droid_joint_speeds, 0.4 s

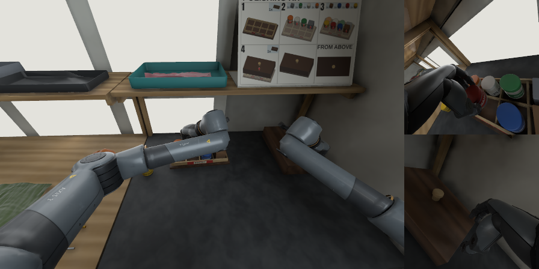R joints 32 58 -34 103 22 -105 98, 595 -406 102, 5 -11 -99, 36 -93 12, 62, tips 16 7 124, 27 86 125, 6 86 124, -13 40 67. L joints 66 26 -66 84 30 -111 113, 651 76 109, 8 11 -99, -59 -80 -14, 42, tips 17 -16 123, 26 -75 125, 6 -75 125, -13 -42 57. Torso joints 577. Base. Head 3 38. Camera 136 4 565, 79 4 -62, 5 -100 0

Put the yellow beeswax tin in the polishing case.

[0.00, 0.00, 0.00, 0.00, 0.00, 0.00, 0.00, 0.35, 0.000, 0.000, 0.000, 0.000, 0.000, 0.000, 0.000, 0.000, 0.000, 0.000, 0.000, 0.000, -0.09, -0.07, -0.01, -0.09, -0.02, 0.05, 0.08, 0.71, 0.000, 0.000, 0.000, 0.000, 0.000, 0.000, 0.000, 0.000, 0.000, 0.000, 0.000, 0.000, 0.000, 0.000, 0.000, 0.000, 0.00, 0.00]
